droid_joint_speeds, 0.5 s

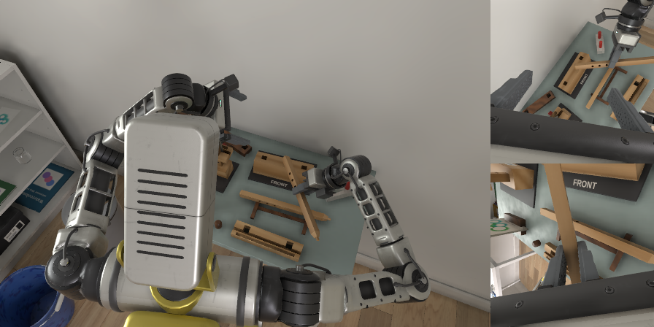R joints 30 61 -20 110 -82 86 21, 411 -241 127, 11 59 -80, 25 -80 -55, 17. L joints 91 11 -48 97 -105 93 -7, 447 -70 381, 38 -58 -72, -92 -17 -36, 110. Torso joints 326. Base. Camera -148 -152 1006, 59 8 -80, 11 -99 -1

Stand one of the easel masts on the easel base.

[0.16, -0.09, -0.02, -0.25, 0.14, 0.03, 0.57, 1.00, 0.00, 0.00, 0.00, 0.00, 0.00, 0.00, 0.00, 0.00, 0.000, 0.000, 0.000, 0.000]
